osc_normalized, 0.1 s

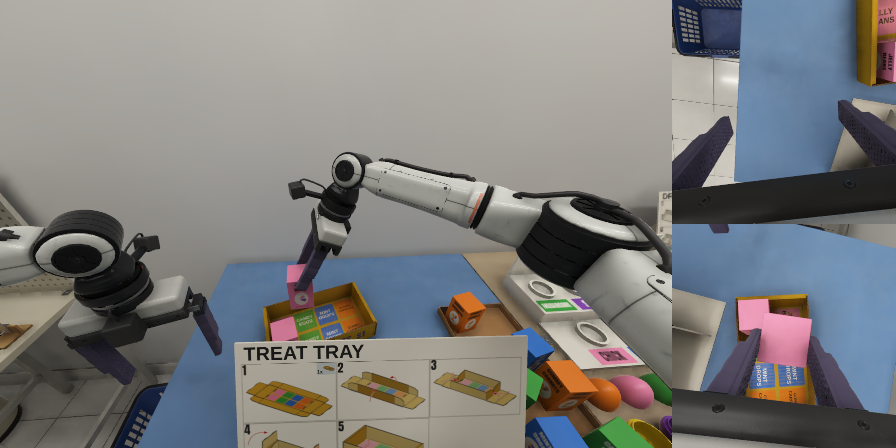R 525 77 1006, -8 42 -91, 99 15 -1, 54. L 362 286 962, 0 0 -100, 34 -94 0, 128. Base. Camera 160 0 1376, 84 0 -54, 0 -100 0

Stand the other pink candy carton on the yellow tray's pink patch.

[0.008, 0.121, -0.014, -0.002, 0.003, 0.099, 0.24, 0.000, 0.000, 0.000, 0.000, 0.000, 0.000, -1.00, 0.000, 0.000, 0.000]
